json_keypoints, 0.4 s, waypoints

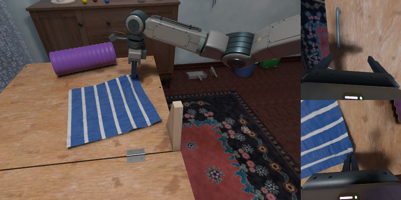R 613 -655 889, 13 0 -99, -4 -100 0, 2. L 725 239 929, 0 0 -100, 0 -100 0, 110. Camera 588 -12 1276, -5 -76 -64, -100 8 -2
{"right": {"points": [597.3, -654.8, 1008.0, 613.6, -643.8, 889.1, 612.7, -666.2, 889.0]}, "left": {"points": [725.3, 239.1, 1049.1, 725.3, 174.3, 929.0, 725.3, 304.3, 929.2]}}

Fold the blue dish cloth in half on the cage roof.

{"right": {"points": [578.6, -611.6, 1075.2, 595.8, -595.8, 956.8, 598.4, -621.3, 956.6]}, "left": {"points": [724.9, 239.2, 1049.3, 725.1, 174.3, 929.2, 725.1, 304.3, 929.3]}}
